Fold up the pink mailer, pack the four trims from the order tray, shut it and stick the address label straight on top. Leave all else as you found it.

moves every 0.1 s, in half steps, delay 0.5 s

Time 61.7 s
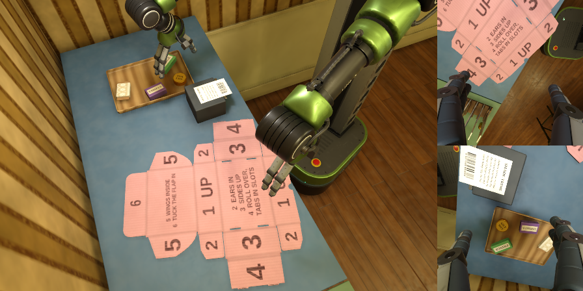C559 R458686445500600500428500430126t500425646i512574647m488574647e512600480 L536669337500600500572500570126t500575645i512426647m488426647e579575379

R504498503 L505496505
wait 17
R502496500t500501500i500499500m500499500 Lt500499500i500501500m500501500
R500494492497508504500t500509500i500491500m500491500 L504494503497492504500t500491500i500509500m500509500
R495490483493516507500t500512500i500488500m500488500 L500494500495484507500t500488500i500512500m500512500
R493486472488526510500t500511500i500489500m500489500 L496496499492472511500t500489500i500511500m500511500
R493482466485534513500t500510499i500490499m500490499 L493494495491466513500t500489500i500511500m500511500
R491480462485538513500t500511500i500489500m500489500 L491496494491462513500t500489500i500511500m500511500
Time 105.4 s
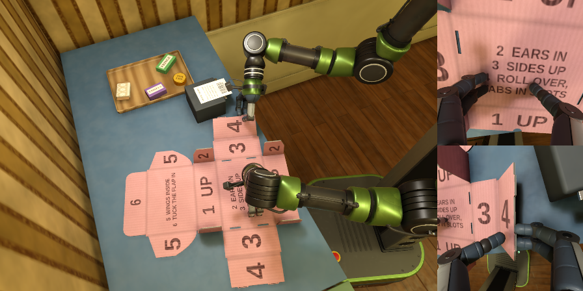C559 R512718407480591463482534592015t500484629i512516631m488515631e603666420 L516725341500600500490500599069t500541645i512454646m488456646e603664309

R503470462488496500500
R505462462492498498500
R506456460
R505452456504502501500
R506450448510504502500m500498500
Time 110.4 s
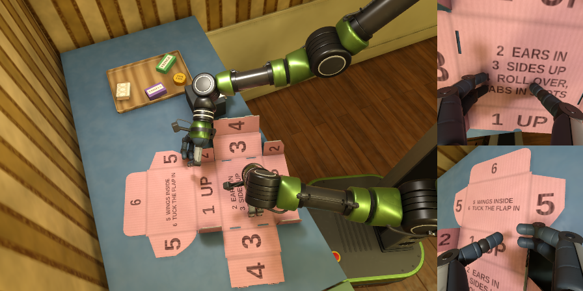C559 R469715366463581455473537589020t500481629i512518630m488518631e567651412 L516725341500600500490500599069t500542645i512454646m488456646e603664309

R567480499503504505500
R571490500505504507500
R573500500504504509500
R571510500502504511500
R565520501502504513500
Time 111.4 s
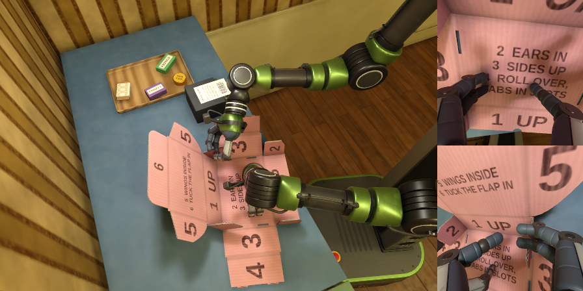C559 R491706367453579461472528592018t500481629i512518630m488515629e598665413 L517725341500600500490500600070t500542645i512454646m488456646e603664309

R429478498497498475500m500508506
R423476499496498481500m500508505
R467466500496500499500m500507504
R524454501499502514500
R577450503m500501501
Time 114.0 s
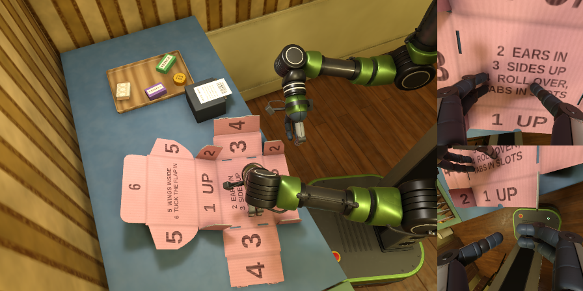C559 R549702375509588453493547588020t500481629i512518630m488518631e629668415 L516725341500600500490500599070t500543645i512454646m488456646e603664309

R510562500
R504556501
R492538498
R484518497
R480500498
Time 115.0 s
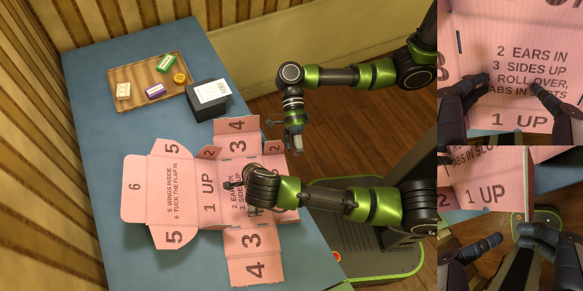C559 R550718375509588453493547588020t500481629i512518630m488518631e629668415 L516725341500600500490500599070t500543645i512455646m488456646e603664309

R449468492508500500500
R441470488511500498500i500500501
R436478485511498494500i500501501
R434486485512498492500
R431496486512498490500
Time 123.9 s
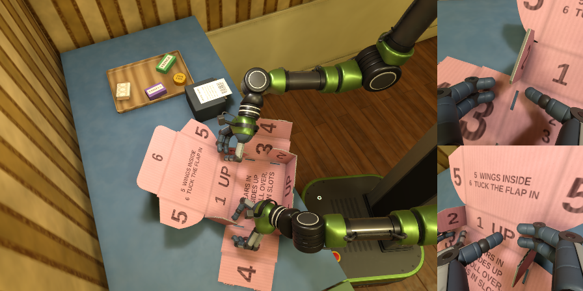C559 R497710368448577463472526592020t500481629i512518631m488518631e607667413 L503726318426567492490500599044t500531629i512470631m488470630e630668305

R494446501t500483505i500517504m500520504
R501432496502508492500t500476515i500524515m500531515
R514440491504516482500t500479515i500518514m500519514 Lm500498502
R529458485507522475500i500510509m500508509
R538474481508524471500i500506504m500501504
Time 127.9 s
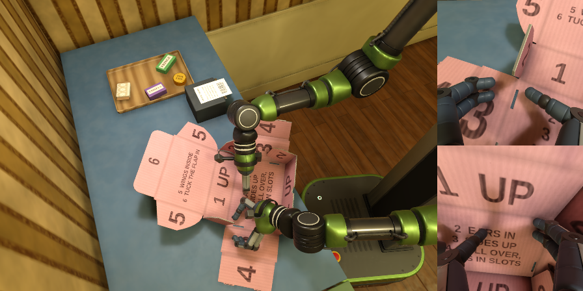C559 R510725359501600500492500600076t500452645i512546646m488545646e589662404 L503726318426567492490500599044t500531629i512470631m488470631e629668305

hold
Rt500501500
R497514504m500502501 Lm500499501
R502506502
R504498503i500500502
R502496500m500503501 Lm500499501
R496494497i500500501m500503500 Lm500499501
R489496496m500500499
R481498494m500499499
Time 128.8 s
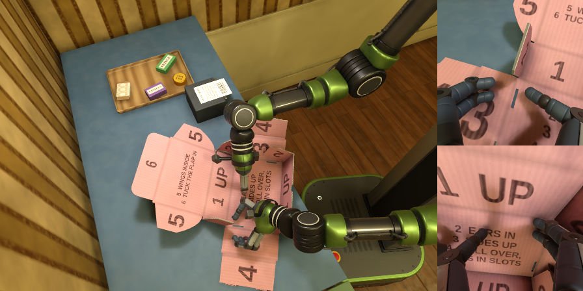C559 R509725359501600500491500600076t500453646i512546647m488545647e588662404 L503726317426567492490500599044t500531629i512470631m488469631e629668305

R476498495i500500499 Lm500500501
R476500495
R474500497
R472500497
R466500495
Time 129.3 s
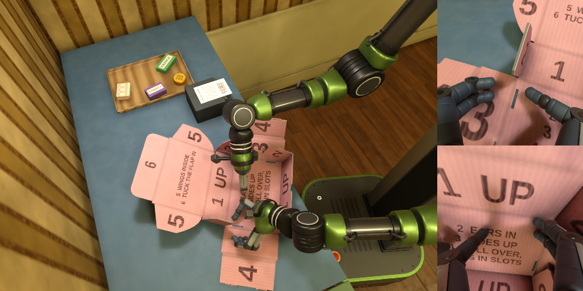C559 R508724358501600499490501600076t500453646i512546648m488547647e587661403 L502726317426567492490501599044t500531629i512470631m488469630e629668305

R463502493
R461502490
R463502491 Lm500500501
R467502491
R471500492i500499500
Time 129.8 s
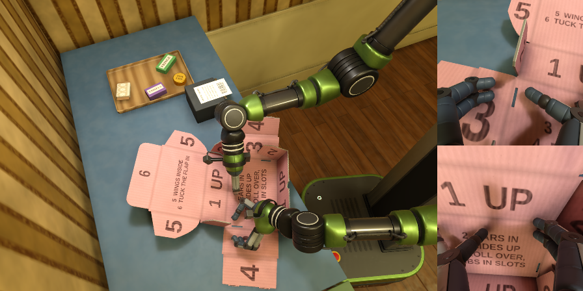C559 R502724357501600499490501600076t500453646i512546647m488546647e581658402 L502726317426567492490501599044t500531629i512470631m488470630e629668305

R479500492 Lm500500501
R487500495
R506496499500506502500
R526494505500514500500
R541492510500522500500
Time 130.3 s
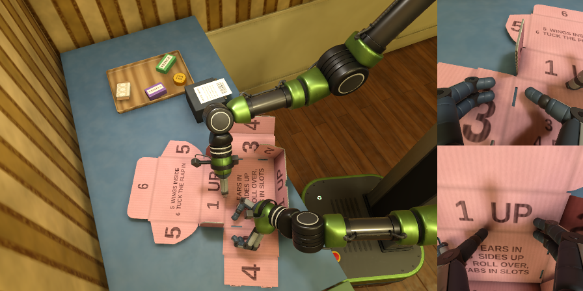C559 R494724355501600499490501600076t500453646i512546647m488546647e573653399 L502726317426567492490501599044t500531629i512470631m488470630e630668305

R545492511500524500500
R543494509500524500500
R538500505500524500500
R530506504500522500500
R524514503500518500500
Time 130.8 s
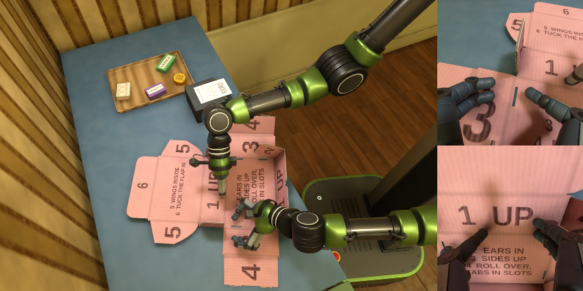C559 R495723355501600499497501600076t500453646i512546647m488546647e576655400 L502726317426567492490501599044t500531629i512470631m488470630e630668305

R514520501
R508526502
R504520501i500501500
R504520501
Rt500499500i500500501m500499501
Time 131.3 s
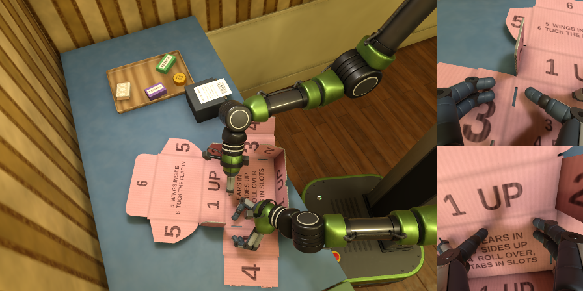C559 R503724356501600499515501599076t500453646i512546647m488546647e587661403 L503726317426567492490501599044t500531629i512470631m488470631e630668305

Rm500498501
Ri500499501
R504516503t500503497i500495498m500494499
R505504503t500512486i500487487m500487488
R508486502t500513485i500486485m500487488
R508462500t500512487i500488487m500486487
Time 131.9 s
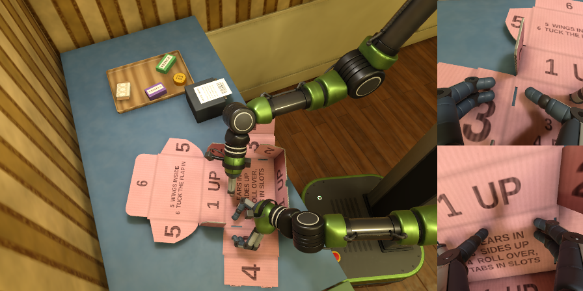C559 R504725356500600500516500599076t500454646i512547646m488547646e587661402 L503726317426567492490501599044t500531629i512470631m488470631e629668305

R508442502t500511494i500490494m500489493 Lm500500501
R512440502498500500500t500511498i500489498m500490496
R515440505496500499500t500511499i500488499m500491498
R526444511492498498500t500505500i500495500
R537446518486498497500t500505500i500495500m500495500
R547452522480498498500m500495500
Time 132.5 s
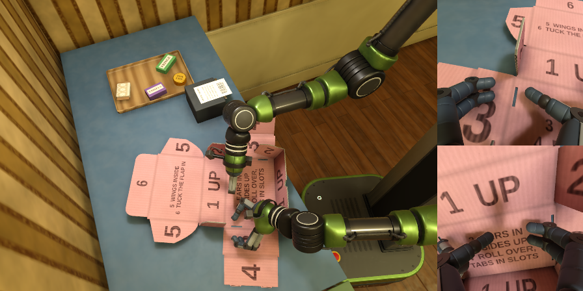C559 R505720356500600499516501599044t500469630i512530631m488530632e589662403 L502726317427567492490501599044t500531629i512470631m488470630e630668305

R552454525478496498500t500506497i500496498m500497499
R558460528476496497500t500501500i500499500m500498500 Lm500500501
R561464531476494495500m500499500
R563470531476494495500
R565476531476494495500
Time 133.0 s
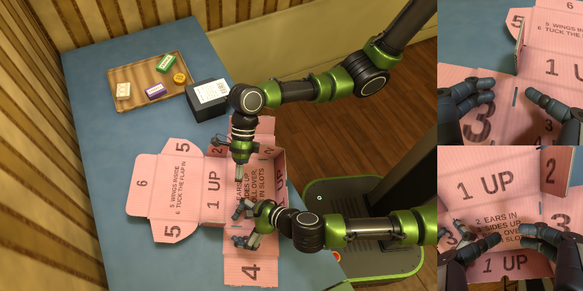C559 R511708359501600492515508598023t500480630i512519631m488520631e595664406 L502726317426567492490501599044t500531629i512470631m488470630e630668305

R566482529476492495500
R564488529478492496500
R556496525482492496500
R547504520486494497500
R533516511
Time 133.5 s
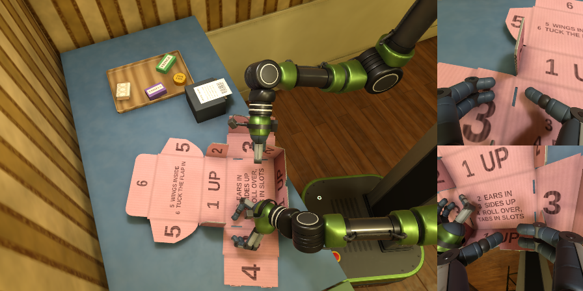C559 R524700365504596474512526596020t500481630i512518631m488518630e607667412 L502726317426567492490501599044t500531629i512470631m488470631e629668305

R520526504496498497500
R512532500
R508534500
R502532492502500498500
R494528487505500497500
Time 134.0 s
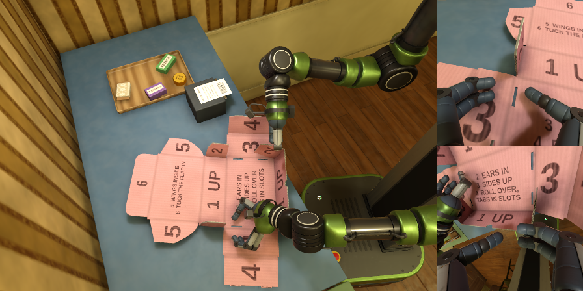C559 R536699370507592462508538592020t500481630i512518631m488518630e618668415 L503726317426567492490501599044t500531629i512470631m488470631e629668305

R489524486505500495500
R484520489505500493500
R473518495504498489500
R462522498505498487500
R463524501505498487500
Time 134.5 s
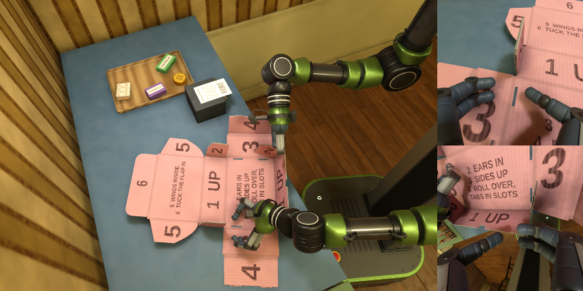C559 R537707369509592462508537593020t500481630i512518631m488518630e619668415 L503726317426567492490501599044t500531629i512470631m488470631e629668305

R471522500504500491500i500504503
R486516499503500495500i500505504
Ri500506504
Ri500507505
R500510500i500508505
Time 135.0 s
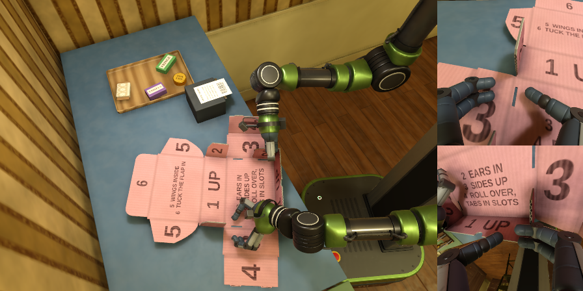C559 R530710367517593467510532594019t500481630i512515628m488518630e608667413 L502726317426567492490501599044t500531629i512470631m488470630e629668305

Ri500508506 Lm500501501
Ri500509506 L502502500t500504503i500496503m500496504
L502496500t500512514i500487514m500486516
Ri500510506 L502488500t500513515i500485515m500481519
L502482500500502500500m500479517
Ri500511506 L502484498498506500500t500506505i500495504
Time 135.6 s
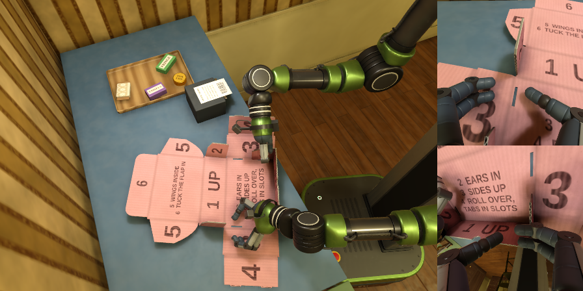C559 R528711367518593469511530595019t500481630i512515629m488518630e605667413 L503726317426567492490501599044t500531629i512470631m488470631e629668305

L501488496496510499500m500486503
Ri500512506 L501490494494514499500m500492500
Ri500512506 L503490496492516498500m500502497
Ri500512506 L505494497490516498500m500505496
Ri500512506 L502494498492514500500m500506497
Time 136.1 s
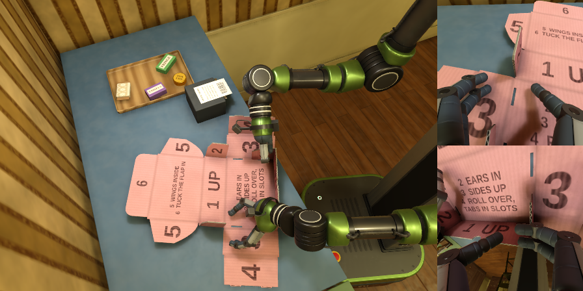C559 R528711367518593469510530595019t500481630i512515630m488518630e605667413 L503723318426566492491501600074t500545645i512454646m488453650e630668305

Ri500513506 L500496498494510501500m500503498
L500498498
hold
Ri500513506
hold
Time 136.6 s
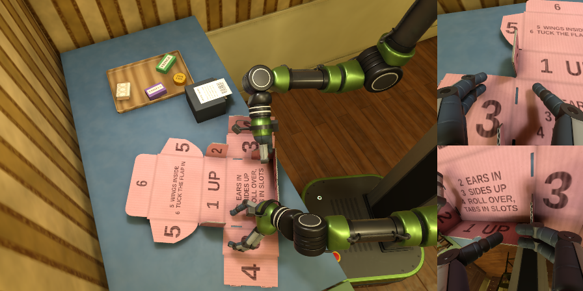C559 R528711367518593469510529595019t500481630i512516630m488518630e605667413 L503721317426567497502507600077t500547646i512454646m488453647e630668305

Ri500514506
hold
L500508500
L500514498
Ri500514506 L500520498
L500520498
L500520500
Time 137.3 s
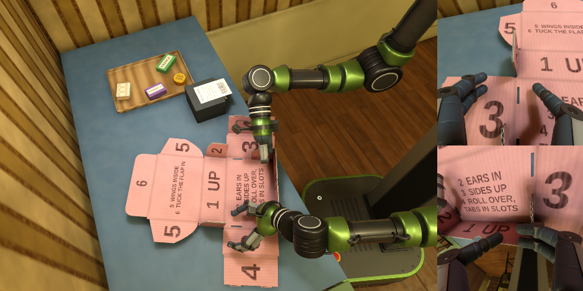C559 R528711367518593469510529595020t500481630i512517631m488518630e605667413 L503721316425566497504509600076t500547646i512454646m488454647e629668305

L500518500
L502522500
L500526500
Ri500515506
Lt500501500
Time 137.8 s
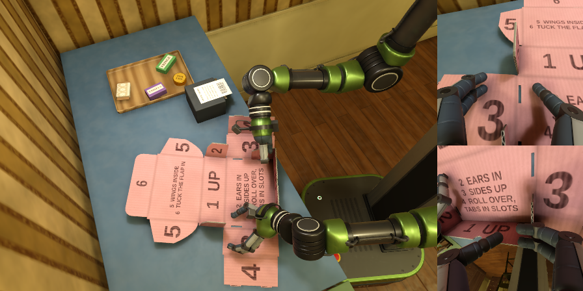C559 R528711367518593469510529595020t500481630i512517631m488518630e605667413 L503724316425566497504509600076t500547645i512454646m488454647e629668305

L502526500498500500500
hold
hold
R497490504 Lm500501501
R491466504 Lt500501501
R475442505495500503500
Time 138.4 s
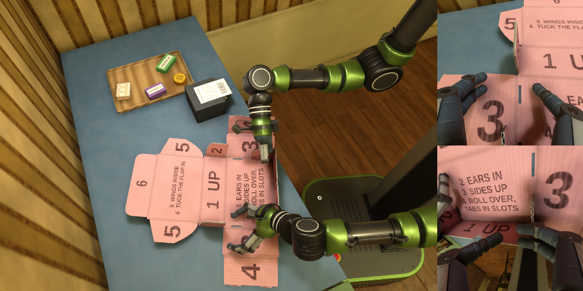C559 R528711367518593469510530595020t500481630i512517631m488518630e605667413 L503724316425566498504508600076t500547645i512454646m488454646e628668305

R456432506495500513500i500499499
R434448505495500526500i500490495
R417472508495500534500i500488495 Lm500502501
R407488508496500540500i500491496 Lt500503500
R404496510496500542500
R402498509495500544500
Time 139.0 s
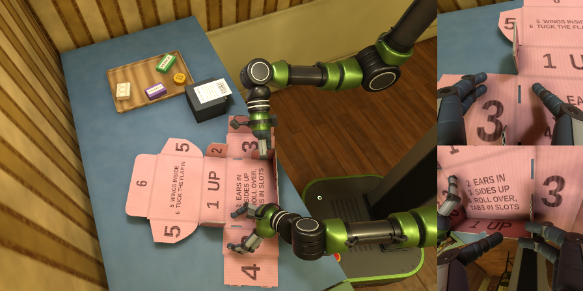C559 R523701368514593467509532594026t500481630i512529636m488518630e602666413 L503724316425566498504508600075t500546645i512454646m488453646e628668305

R402498511495500544500
R402498509495500544500 Lt500503501
R404502510496500542500 Lm500502501
R406512510496500540500
R411530509495500534500
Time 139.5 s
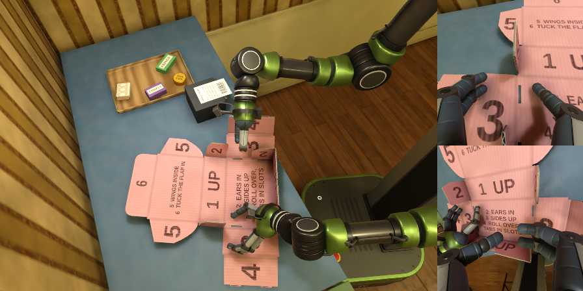C559 R505699370489593464499536593020t500481630i512519631m488518630e596665413 L503724316425566497504509600076t500547645i512454646m488454646e628668305

R424552505498500522500 Lm500502501
R442570503
R467572502
R490564500
R513540498 Lt500504500
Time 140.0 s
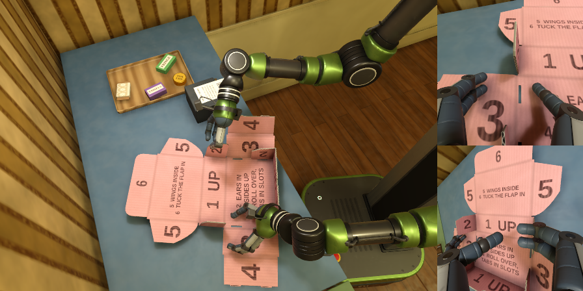C559 R483700372461583461487537592020t500481630i512518631m488518630e588662414 L503724316425566498504508600076t500547646i512454646m488454647e628668305

R529516498
R540492496502502500500
R544478492504502501500
R549474491504502501500
R555476489505502503500
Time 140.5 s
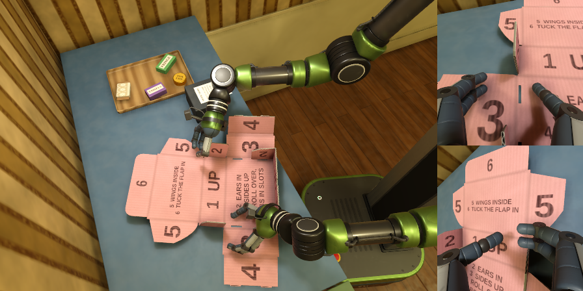C559 R476713373458581460486537592020t500481630i512518631m488518630e582659414 L503724316425566498504508600076t500547646i512454646m488454647e628668305

R562482488505504505500m500500501
R566488487504504509500
R565498489504504509500
R565506491504502511500m500501501
R561516492504502511500
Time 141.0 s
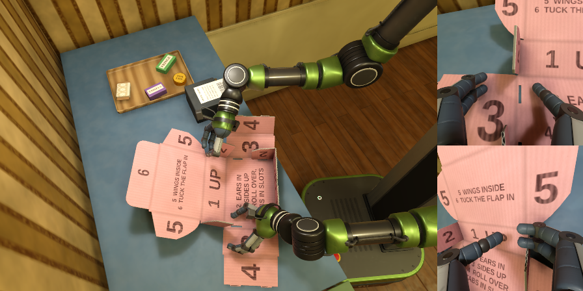C559 R487708371455582464486534593020t500481630i512518631m488518630e593664413 L503724316425566497504509600076t500547646i512454646m488454647e628668305

R554522494506504513500
R542524494506504513500m500502501
R531524496504504511500 Lt500504500
R517518497503502507500
hold
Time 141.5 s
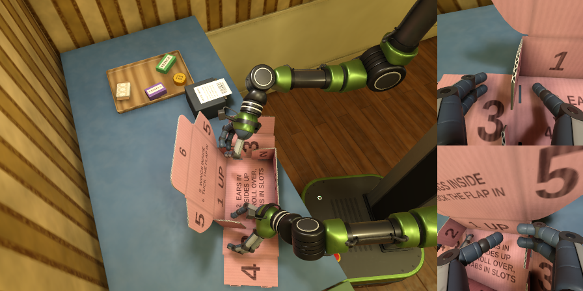C559 R499707370448579468486529595020t500481630i512518631m488517630e611668414 L503724316425566497504509600076t500547646i512454646m488454647e628668305

R502514498m500503502 Lm500501500
Rm500504503
hold
L502524500t500498497i500505497m500505497
Rm500505504 L500516500t500495496i500506496m500505496
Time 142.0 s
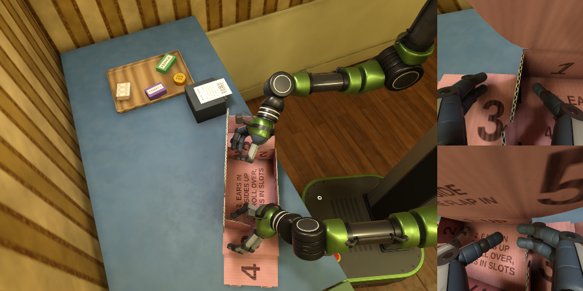C559 R505710369442576472486525596019t500481630i512518631m488516629e620668415 L503724316425566497504509600076t500547645i512454646m488454647e628668305

L502506502t500494495i500507494m500506495
Rm500506504 L502500502t500492493i500505493m500508493
R502512498m500506505 L500496502t500494493i500504493m500506493
Rm500507505 L500498502503500505500t500495493i500504493m500505493
L499498504505500503500t500495493i500504493m500505493
Rm500508505 L501502506508500502500t500495494i500505495m500505494
L501502506508500502500t500495496i500505497m500505496
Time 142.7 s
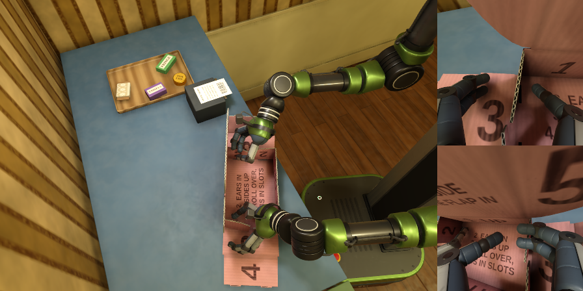C559 R505710369442576472486524596019t500481630i512518631m488516629e620668415 L503724316427568497504509599065t500542641i512461641m488459642e628668305

Rm500508505 L501504506508500502500t500495498i500505499m500504498
L499504506508500502500t500496499m500504499
Rm500508505 L499504506508500500500t500495500i500505500m500505500
Rm500509505 L501504506508500500500t500495500i500505500m500505500
L501504504508500502500t500495500i500505500m500505500
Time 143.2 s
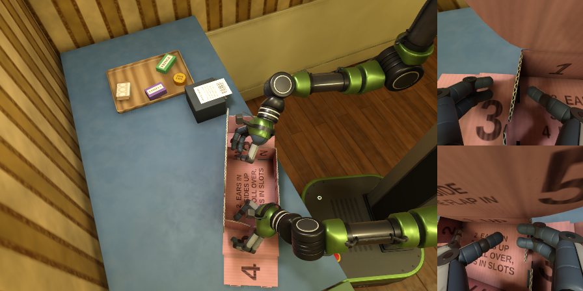C559 R505710369442576472486524596019t500481630i512518631m488516630e620668415 L503724317426567499504506600048t500533631i512468631m488468632e628668305

Rm500509506 L501504504508500502500t500495500i500505500m500505500
L499504504506500501500t500495500i500505500m500505500
L499506504506500501500t500495500i500505500m500505500
Rm500509505 L499506504t500495500i500505500m500505500
L502506502504500503500t500495500i500505500m500505500
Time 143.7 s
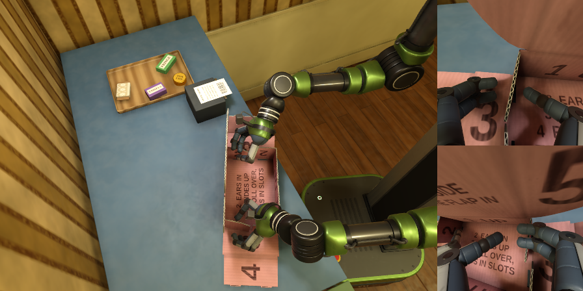C559 R505710369442576472486524596020t500481630i512518631m488517630e620668415 L504724318426568504504500600035t500526630i512475631m488474630e628668305

L502508502t500495500i500505500m500505500
Rm500510505 Lt500495500i500505500m500505500
L502510502t500495500i500505500m500505500
L502510502t500495500i500505500m500505500
L502512502t500495500i500505500m500502500
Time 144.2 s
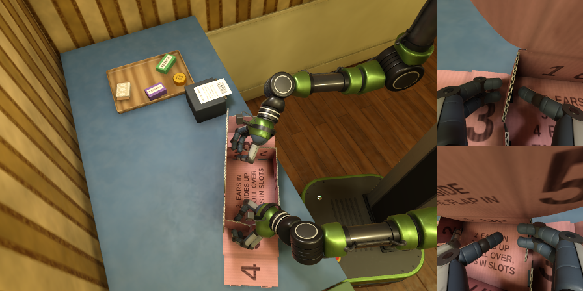C559 R505710369442576472486524596020t500481630i512518631m488517631e620668415 L503724319427568506504495600021t500519629i512482631m488481630e627668304

Lt500495500i500505500m500499500
L502512502t500495500i500505500m500499500
Rm500510505 Lt500499500i500501500m500501500
L502512502t500496497i500504497m500505498
Lt500492493i500508494m500510495
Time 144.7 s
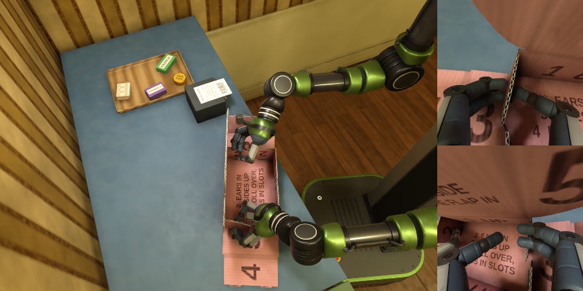C559 R505710369442576472486524596020t500481630i512518631m488517631e620668415 L503725319427568507504495600007t500512629i512489631m488487631e627668304

L502514502t500488490i500511492m500512493
L504516503t500490492i500511493m500510494
L504516503t500490493i500511494m500511495
hold
hold
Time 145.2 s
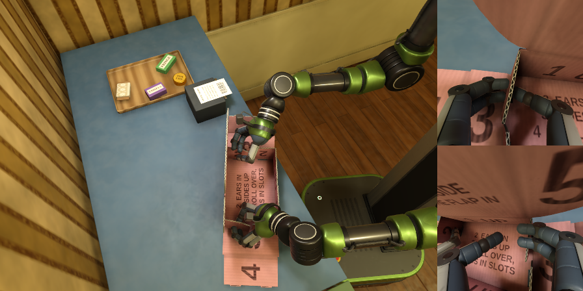C559 R505710369442576472486524596020t500481630i512518631m488518631e620668415 L503725319428569507504495600000t500506628i512492631m488488630e626668304

R500486500t500492500i500508500m500520504
R502458502498500498500t500488500i500512500m500526503
R512436513500502488500m500525501
R524428523503504474500m500509498
R537438530505504462500m500494497
R542450535509504457500m500489498
R542460545509504457500m500490498
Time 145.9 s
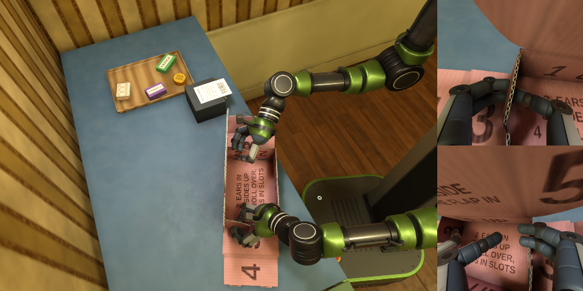C559 R506707369442577472486524596035t500475630i512524631m488531634e620668415 L503725319428569506504495600000t500506627i512493630m488490630e626668304

R537468558508504459500
R524484584503502472500
R511502610499502485500
R497520626498504500500
R489532628498508508500
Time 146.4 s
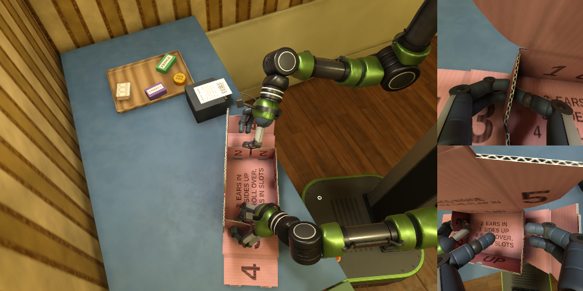C559 R514694376463590477495523597045t500469630i512530631m488533631e617668414 L503725319428569506504495600000t500506627i512492630m488490630e626668304

R485540617501512515500
R482540602505514517500
R487528567506510513500
hold
R498504508502502502500
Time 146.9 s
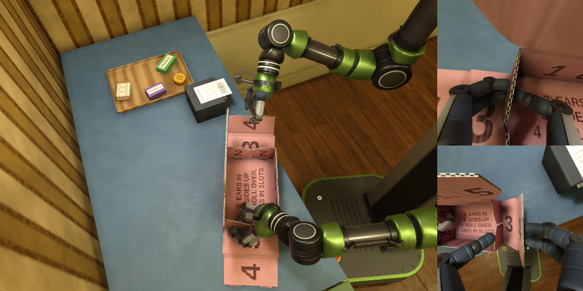C559 R516695399471593477500524597044t500469630i512530631m488530631e614668416 L503725319428569506504495600000t500506627i512492630m488490630e626668304

hold
hold
hold
hold
hold
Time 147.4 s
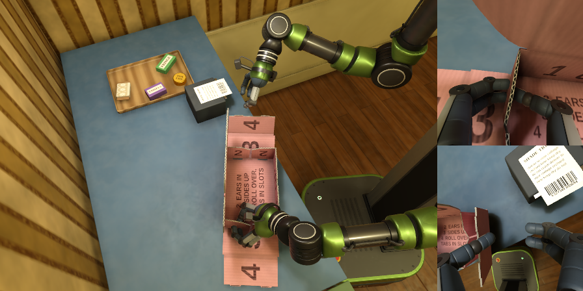C559 R513700413463591481504522597044t500469630i512530631m488530631e616668416 L503725319428569506504495600000t500506627i512492630m488490630e626668304

R501498496
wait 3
R497514493496500501500
R496528487491500502500
R497544485489500502500
R498550487489500502500
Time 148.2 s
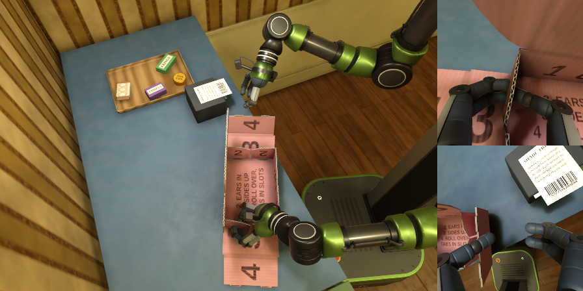C559 R514700413462591481504522597044t500469630i512530631m488530631e617668416 L503725319428569506504495600000t500506627i512492630m488490630e626668304

R499540475481500502500
R498526459473500503500
R498510440465500501500
R498504426461500500500
R497506422461500502500
R497512422461500502500
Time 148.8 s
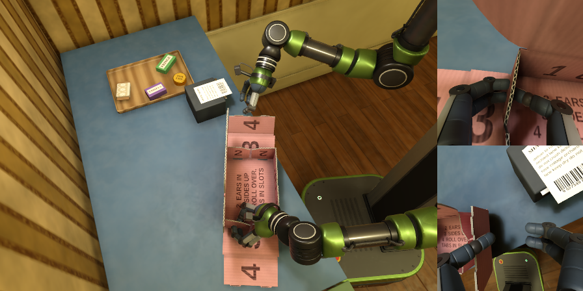C559 R513708410461589475504528596044t500469630i512530631m488530631e618668416 L503725319428569506504495600000t500506627i512492630m488490630e626668304

R498518428469500502500
R498520436478500500500
R497512442496500499500
R498502447512500500500
R499498455524500501500
